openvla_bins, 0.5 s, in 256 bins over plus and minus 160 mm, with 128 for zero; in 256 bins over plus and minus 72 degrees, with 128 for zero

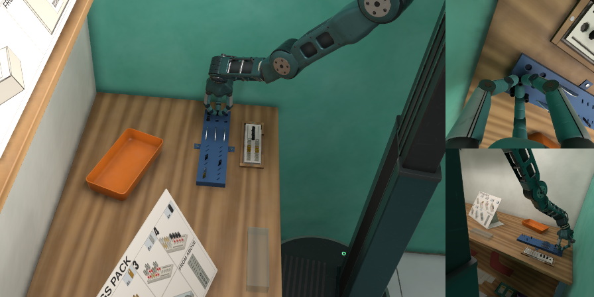R -17 -131 1923, -6 71 70, -6 70 -71, 7, tips 0 -12 153, 10 6 153, -10 6 153. Base. Camera 1292, 6 -71 -70

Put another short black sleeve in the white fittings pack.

156 116 102 128 128 128 0 128 131 125 124 125 125 132 125 125 128 128 128
